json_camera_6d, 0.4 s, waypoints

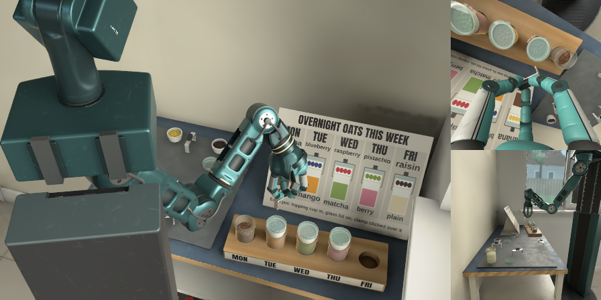R 157 109 1358, 3 71 70, -91 -27 31, 13, tips 0 -14 153, 12 7 152, -14 8 152. Base. Camera 2012, -2 -72 -70
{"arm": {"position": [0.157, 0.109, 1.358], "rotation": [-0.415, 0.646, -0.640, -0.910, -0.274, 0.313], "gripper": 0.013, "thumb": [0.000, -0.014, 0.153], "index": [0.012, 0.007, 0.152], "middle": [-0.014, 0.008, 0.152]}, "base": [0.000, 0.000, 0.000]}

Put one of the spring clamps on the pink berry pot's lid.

{"arm": {"position": [0.213, 0.128, 1.322], "rotation": [-0.770, 0.461, -0.441, -0.638, -0.522, 0.567], "gripper": 0.000, "thumb": [0.000, -0.008, 0.150], "index": [0.005, 0.003, 0.149], "middle": [-0.006, 0.003, 0.148]}, "base": [0.000, 0.000, 0.000]}
